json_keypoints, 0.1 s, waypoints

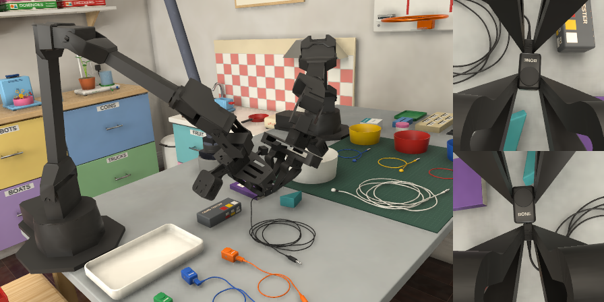R 300 -142 63, -6 48 -87, 98 -13 -14, 7. L 304 -98 63, -19 -46 -86, -98 11 16, 17. Camera 841 -723 436, -70 64 -33, 69 72 -8
{"right": {"points": [307.8, -200.5, 167.7, 287.0, -140.7, 64.8, 313.3, -144.2, 61.0]}, "left": {"points": [326.7, -42.1, 166.7, 285.6, -95.8, 65.9, 321.8, -99.8, 60.0]}}

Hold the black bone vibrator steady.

{"right": {"points": [308.6, -201.5, 168.1, 291.7, -141.7, 64.9, 311.3, -144.3, 62.1]}, "left": {"points": [328.3, -42.1, 166.9, 291.7, -96.7, 65.6, 318.3, -99.8, 61.3]}}
